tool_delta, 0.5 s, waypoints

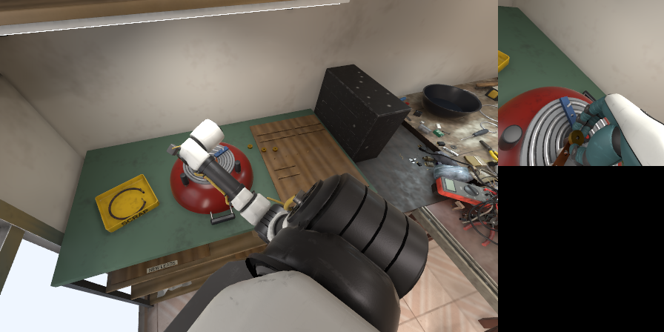R -179 589 510, -1 100 -1, -47 0 88, 16, tips 14 30 124, 24 62 125, 6 61 125, -10 42 56, -22 42 51. Base. Head -51 51. Camera 732, 0 78 63, 100 0 0

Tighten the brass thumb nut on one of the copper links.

R501500500500499623485t503513497i498492497m500495498r500500499l501499500 B500500500
